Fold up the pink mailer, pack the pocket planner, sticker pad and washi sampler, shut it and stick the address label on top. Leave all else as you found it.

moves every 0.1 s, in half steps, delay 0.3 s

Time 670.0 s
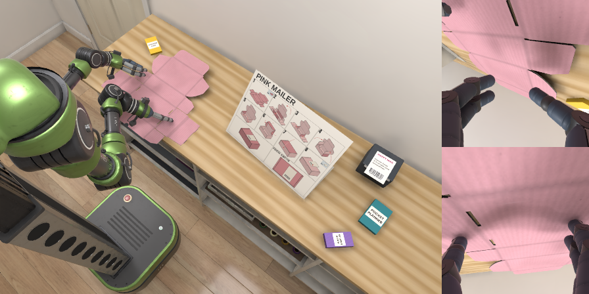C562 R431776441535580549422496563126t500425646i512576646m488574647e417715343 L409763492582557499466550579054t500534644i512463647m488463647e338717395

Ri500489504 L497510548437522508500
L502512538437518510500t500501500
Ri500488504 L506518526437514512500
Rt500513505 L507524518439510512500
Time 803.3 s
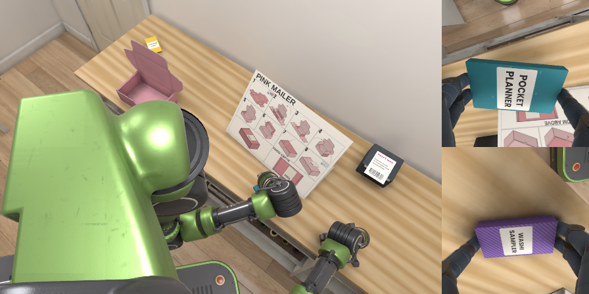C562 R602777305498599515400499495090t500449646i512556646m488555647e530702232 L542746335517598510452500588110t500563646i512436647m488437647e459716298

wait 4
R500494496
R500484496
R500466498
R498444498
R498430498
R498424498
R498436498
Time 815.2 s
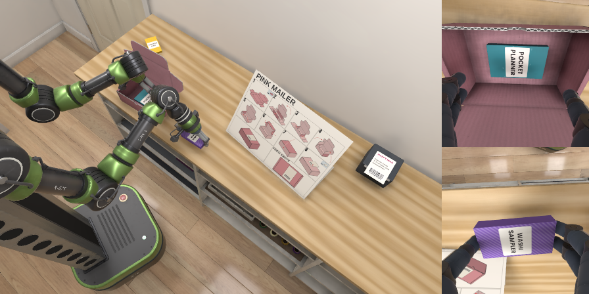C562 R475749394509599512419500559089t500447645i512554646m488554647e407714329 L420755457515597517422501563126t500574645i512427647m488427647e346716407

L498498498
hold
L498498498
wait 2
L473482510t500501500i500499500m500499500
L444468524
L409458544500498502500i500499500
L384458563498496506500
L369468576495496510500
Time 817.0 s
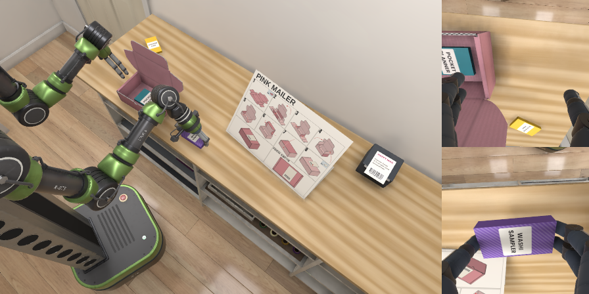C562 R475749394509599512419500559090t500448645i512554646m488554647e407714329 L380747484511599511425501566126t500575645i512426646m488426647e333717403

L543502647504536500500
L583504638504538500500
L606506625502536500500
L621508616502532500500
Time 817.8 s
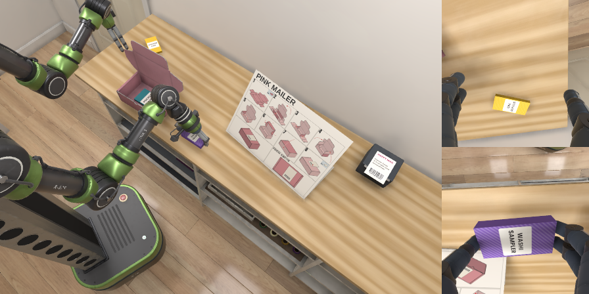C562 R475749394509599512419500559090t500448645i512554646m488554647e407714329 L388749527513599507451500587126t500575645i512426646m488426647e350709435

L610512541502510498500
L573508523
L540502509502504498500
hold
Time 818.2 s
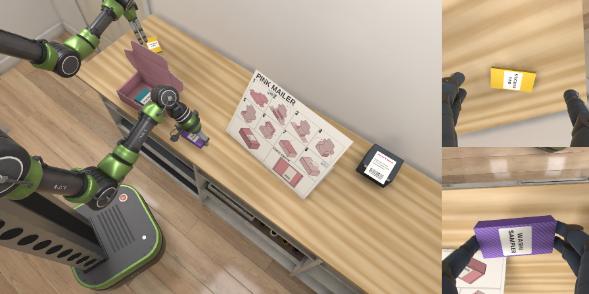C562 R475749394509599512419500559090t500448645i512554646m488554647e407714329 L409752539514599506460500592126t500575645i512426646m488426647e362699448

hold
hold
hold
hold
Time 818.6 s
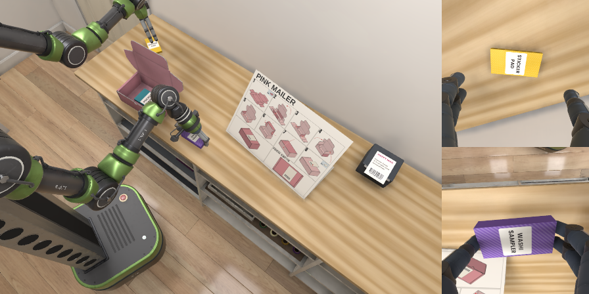C562 R475749394509599512419500559090t500448645i512554646m488554647e406714329 L415753542514599506462500593126t500575645i512426646m488426647e365697450

L500528498
L500560498
L498596498
L498612498500498500500
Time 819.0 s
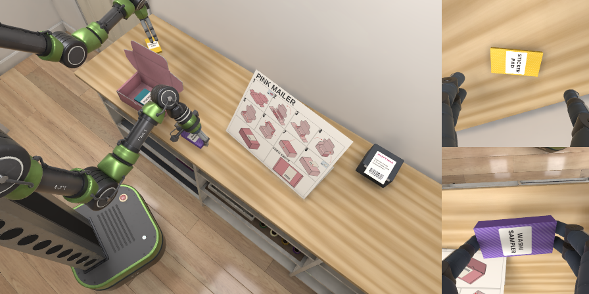C562 R475749394509599512419500559090t500448645i512554646m488554647e407714329 L416754542515599506462500593126t500575645i512426646m488426647e365697450

L498604498
L498584496
L500550496500500500500
L498524496
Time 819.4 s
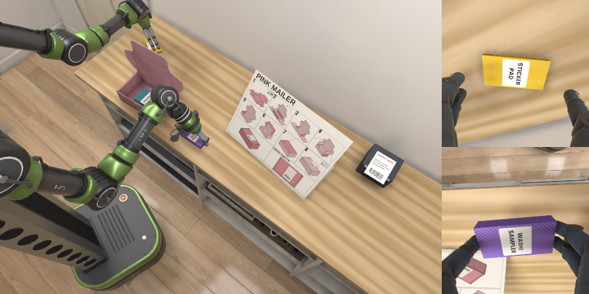C562 R475749394509599512419500559090t500448645i512554646m488554647e407714329 L416772542514599506462500592126t500575645i512426646m488426647e367694453

hold
hold
hold
hold
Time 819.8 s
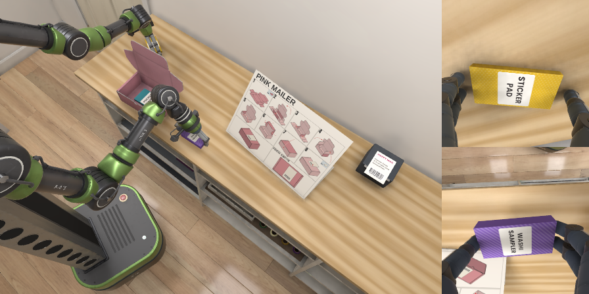C562 R475749394509599512419500559090t500448645i512554646m488554647e406714329 L416777542514599506462500592126t500575645i512426646m488426647e368692455

Lt500491500i500509500m500508500
Lt500487500i500512500m500512500
Lt500488500i500513500m500511499
Lt500489500i500514501m500510500
Lt500497501i500505502m500501501
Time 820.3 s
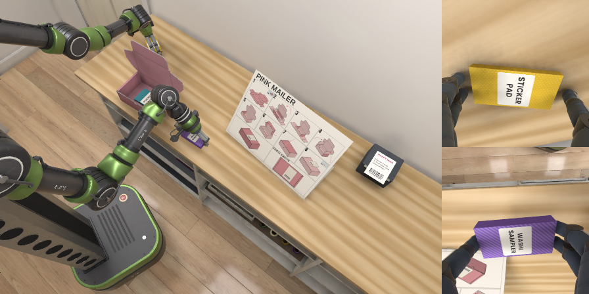C562 R475749394509599512419500559090t500448645i512554646m488554647e407714329 L416777542514599505462501592114t500565646i512432646m488436647e368692455

Lt500492502i500507502m500507502
Lt500486503i500511503m500513503
Lt500485502i500513503m500514502
Lt500485501i500514502m500516502
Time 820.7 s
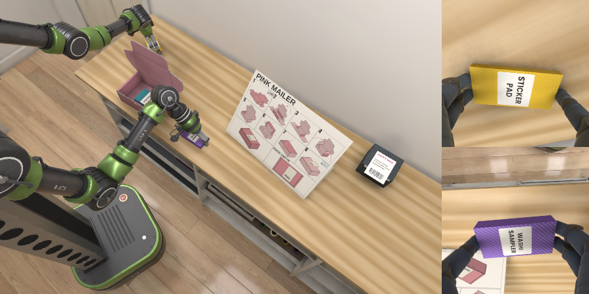C562 R475749394509599512419500559090t500448645i512554646m488554647e407714329 L416776542514599505462501592107t500561646i512436646m488437647e368692455

hold
hold
hold
hold
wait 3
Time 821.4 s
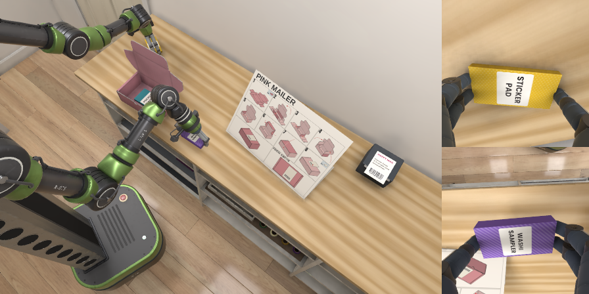C562 R475749394509599512419500559090t500448645i512554646m488554647e407714329 L416776542514599505462501592105t500559646i512437646m488437647e369691455

L498494498
L498482498
L498464498
L500442496
L500428496
L498424494
L498436496
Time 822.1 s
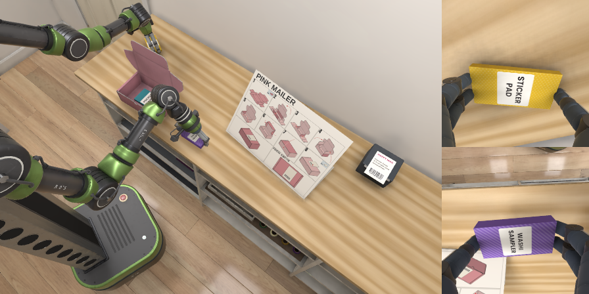C562 R475749394509599512419500559090t500448645i512554646m488554647e407714329 L416771542514599506462500592105t500560646i512438647m488438647e367694453

L498458496
hold
hold
L500496498
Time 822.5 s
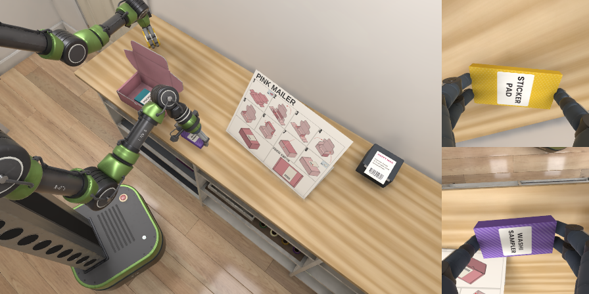C562 R475749394509599512419500559090t500448645i512554646m488554647e407714329 L416763542514599506462500592105t500560646i512438647m488438647e366696451

hold
L496494496
L475480488500498500500
L447464479500496500500
L412446464500492500500
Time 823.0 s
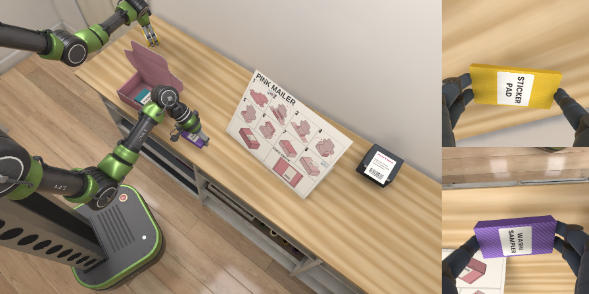C562 R475749394509599512419500559090t500448645i512554646m488554647e407714329 L415762542514599506462500592105t500560646i512438647m488438647e366696451

L385436447500490500500
L372438428500486500500
L368448409500482500500
L370462395500476500500
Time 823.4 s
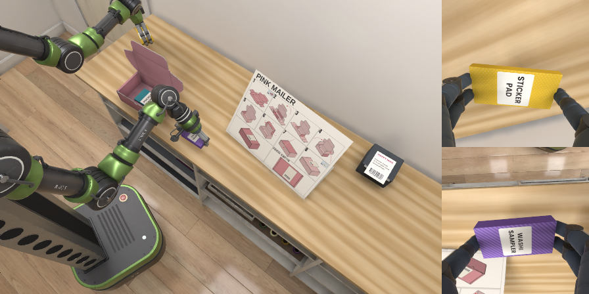C562 R475749394509599512419500559090t500448645i512554646m488554647e406714329 L405755538514599506459500591105t500560646i512438647m488438647e358703444

L375474386500470502500
L382484376498466502500
L394490367498462502500
L431496353498464500500
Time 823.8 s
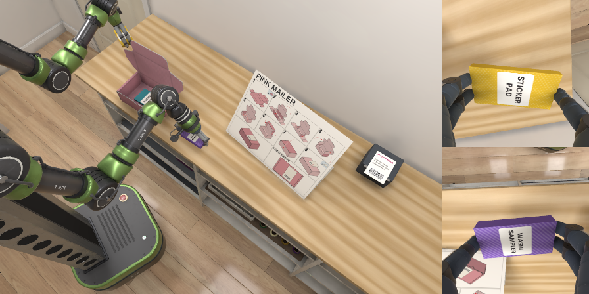C562 R475749394509599512419500559090t500448645i512554646m488554647e407714329 L384748523514599509448500586105t500560646i512438647m488438647e346712428

L474498344500466502500
L526498345500470502500
L567500356500472502500
L600500372498476500500
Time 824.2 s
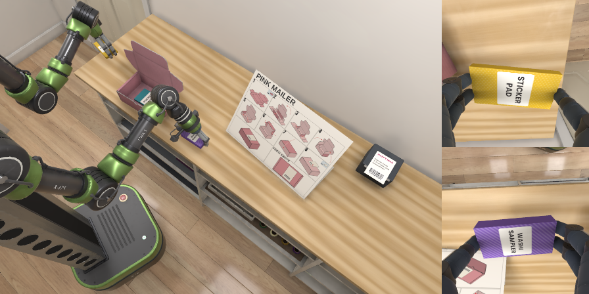C562 R475749394509599512419500559090t500448645i512554646m488554647e407714329 L371747501512599511433500574105t500560646i512438647m488438647e337717410

L621504388498480500500
L635504396502486496500
L639506401506492494500
L639508399509500489500
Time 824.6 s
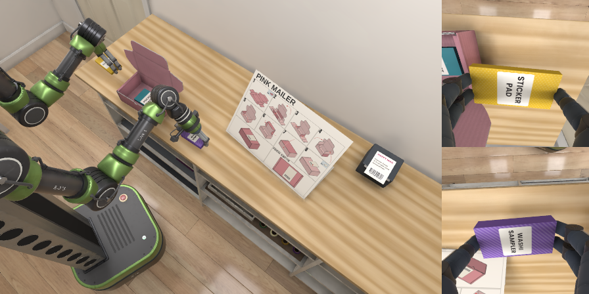C562 R475749394509599512419500559090t500448645i512554646m488554647e407714329 L384747480510599512423500564105t500560646i512438647m488438647e334717403

L635510400511508487500
L618512411509510487500
L595512430505510488500
L561510454
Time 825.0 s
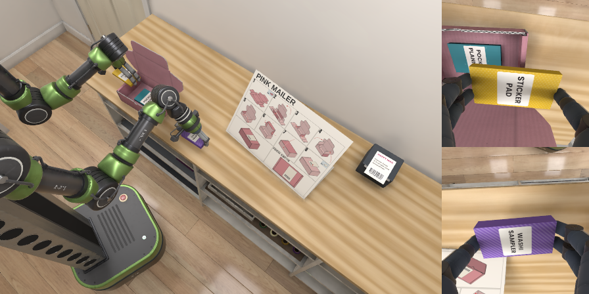C562 R475749394509599512419500559090t500448645i512554646m488554647e407714329 L408749463514597518422500563105t500560646i512438647m488438647e338717405

L534506476500504494500
hold
hold
L498498498
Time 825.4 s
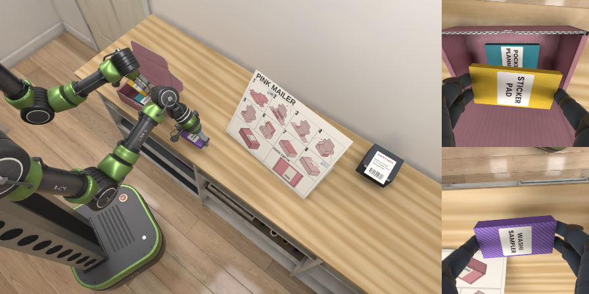C562 R475749394509599512419500559090t500448645i512554646m488554647e407714329 L418750456519596519424502565105t500560646i512438647m488438647e342717405

hold
L504506504498498502500
L517520517496494504500
L522542525492490507500
L522562525489486511500
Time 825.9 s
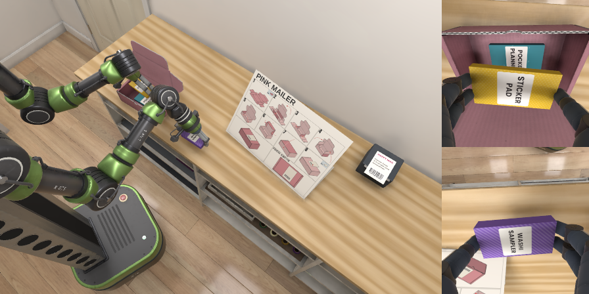C562 R475749394509599512419500559090t500448645i512554646m488554647e407714329 L418750456520596519424503565105t500560646i512438647m488438647e342717405

L515578517489486513500
L507586508491486511500
L502582504i500511502m500516502
L500568500498494504500
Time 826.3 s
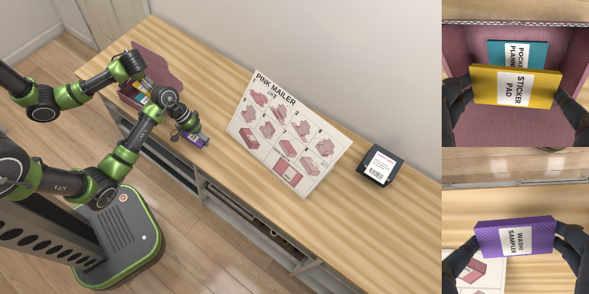C562 R475749394509599512419500559090t500448645i512554646m488554647e407714329 L421757459514598515421502561105t500560646i512438647m488438647e349716408

L498548498
hold
hold
hold
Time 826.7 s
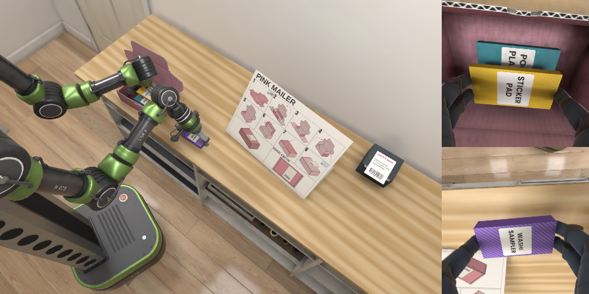C562 R475749394509599512419500559090t500448645i512554646m488554647e407714329 L422771460509599513418500557105t500560646i512438647m488438647e352715410

hold
hold
Lt500493501i500506501m500508501
Lt500501500i500500501m500500501
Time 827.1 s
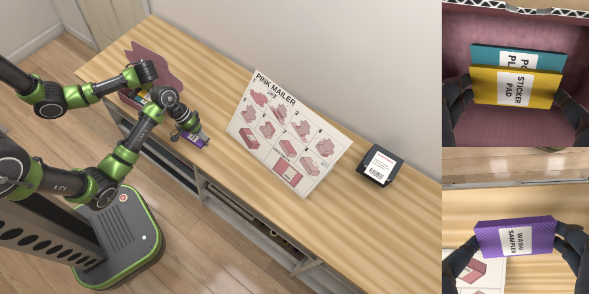C562 R475749394509599512419500559090t500448645i512554646m488554647e407714329 L422772460509599513418500557105t500560646i512438647m488438647e352715410

Lt500501500i500498500m500498500
Lt500502500i500497500m500497500
Lt500503500i500497500m500497500
Lt500509500i500494500m500493500
Li500496500m500496500
hold
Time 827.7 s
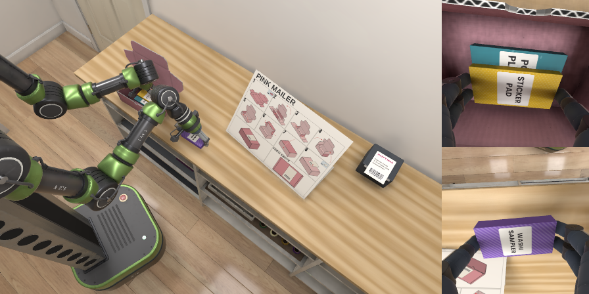C562 R475749394509599512419500559090t500448645i512554646m488554647e407714329 L422772460509599513418500557111t500563646i512434647m488434647e351715410

hold
hold
hold
hold
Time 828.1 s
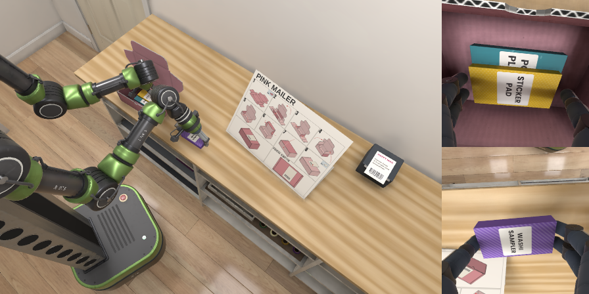C562 R475749394509599512419500559090t500448645i512554646m488554647e407714329 L422772460509599513418500557124t500571646i512430647m488430647e352715410

hold
L500494500
L498474500
L498446500500502498500
L498416498504506494500
L498394498509512489500
L496400496511514489500
L496432498
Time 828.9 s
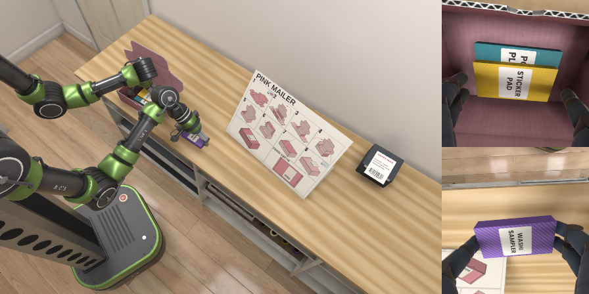C562 R475749394509599512419500559090t500448645i512554646m488554647e407714329 L422766460510599513418501557124t500571646i512430647m488430647e351715409

L496466498
hold
hold
hold
